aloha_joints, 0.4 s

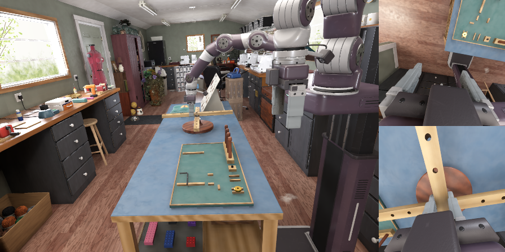R joints 22 67 10 59 2 41 -23, 558 -384 103, 6 0 -100, 0 -100 0, 29. L joints 42 8 9 126 0 37 -42, 280 386 314, 0 0 -100, 0 -100 0, 94. Torso joints 870. Base. Camera 473 894 484, 8 -94 -34, -100 -6 -7
[0.735, 0.143, 0.155, 2.191, 0.001, 0.654, -0.736, 1.00, 0.384, 1.165, 0.177, 1.034, 0.032, 0.709, -0.407, 0.31, 0.870, 0.000, 0.000, 0.000]

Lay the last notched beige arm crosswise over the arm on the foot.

[0.735, 0.143, 0.155, 2.191, 0.001, 0.654, -0.736, 1.00, 0.384, 1.187, 0.176, 1.018, 0.031, 0.705, -0.407, 0.00, 0.870, 0.000, 0.000, 0.000]
